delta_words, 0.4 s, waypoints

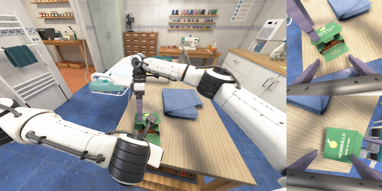R -17 385 359, 0 95 -30, 0 -30 -95, 128. L 2 413 203, 10 85 51, 94 10 -34, 110. Base. Camera 1313, 0 61 80, 100 0 0

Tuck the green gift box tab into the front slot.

R down 11 near 5 tipnear 7 open 1 L left 17 down 15 near 21 tipnear 10 cw 27 tipleft 9
